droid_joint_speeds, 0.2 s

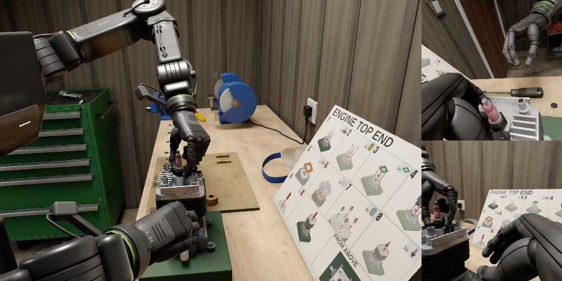R joints 36 55 -48 106 119 -35 -15, 481 -99 175, -18 76 -62, 79 49 36, 11, tips 13 27 105, 18 51 105, 3 51 105, -10 52 102, -23 53 92. L joints 117 41 -129 118 90 -21 43, 459 45 198, -20 -27 -94, -78 62 -2, 16, tips 13 -20 105, 13 -59 105, 6 -37 58, -9 -35 50, -18 -34 46. Torso joints 810. Base. Camera 625 -479 462, -18 92 -35, 98 18 -4

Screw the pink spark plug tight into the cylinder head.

[-0.01, 0.00, 0.00, 0.00, 0.00, 0.00, -0.01, 0.87, 0.000, 0.000, 0.000, 0.000, 0.000, 0.000, 0.000, 0.000, 0.000, 0.000, 0.000, 0.000, 0.000, 0.000, 0.000, -0.51, 0.16, 0.70, 0.53, -1.92, -1.46, 2.74, 0.80, 0.000, 0.000, 0.000, 0.000, 0.000, 0.000, -0.002, 0.002, 0.008, 0.000, 0.000, 0.008, 0.002, 0.001, 0.005, 0.004, 0.000, 0.000, 0.00]
